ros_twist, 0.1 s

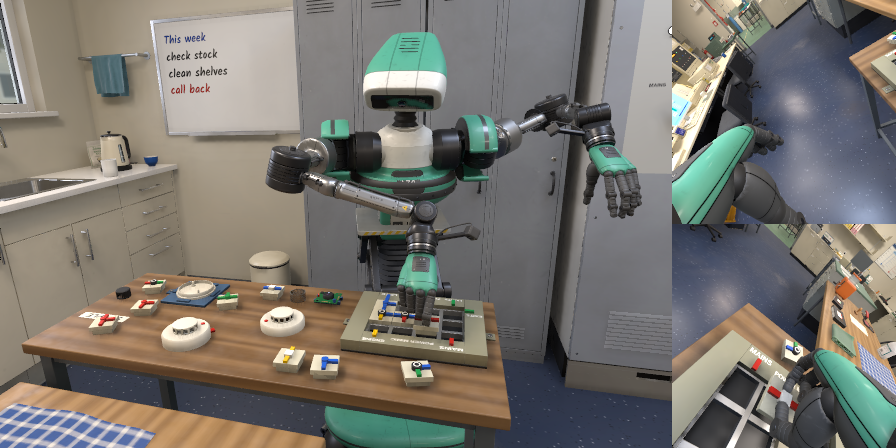R 550 -28 848, 4 0 -100, 97 -25 4, 5, tips 18 33 106, 18 59 108, 7 46 62, -10 42 56, -22 42 51. L 374 401 1035, 0 1 -100, -100 1 0, 96, tips 15 12 123, 21 -106 124, 4 -106 125, -13 -107 122, -28 -104 102. Base. Camera 1335 -193 1287, -96 -1 -28, 0 100 -3

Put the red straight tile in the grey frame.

right_twist: {linear: {x: 0.000, y: -0.001, z: -0.032}, angular: {x: 0.00, y: 0.00, z: 0.00}}
right_gripper: {position: 0.000}
right_thumb: {thumb_x: 0.000, thumb_y: 0.000, thumb_z: 0.000}
right_index: {index_x: 0.000, index_y: 0.000, index_z: 0.000}
right_middle: {middle_x: 0.000, middle_y: 0.000, middle_z: 0.000}
right_ring: {ring_x: 0.000, ring_y: 0.000, ring_z: 0.000}
right_little: {little_x: 0.000, little_y: 0.000, little_z: 0.000}
left_twist: {linear: {x: 0.000, y: 0.000, z: 0.000}, angular: {x: 0.00, y: 0.00, z: 0.00}}
left_gripper: {position: 0.096}
left_thumb: {thumb_x: 0.000, thumb_y: 0.000, thumb_z: 0.000}
left_index: {index_x: 0.000, index_y: 0.000, index_z: 0.000}
left_middle: {middle_x: 0.000, middle_y: 0.000, middle_z: 0.000}
left_ring: {ring_x: 0.000, ring_y: 0.000, ring_z: 0.000}
left_little: {little_x: 0.000, little_y: 0.000, little_z: 0.000}
cmd_vel: {linear: {x: 0.000, y: 0.000}, angular: {z: 0.00}}
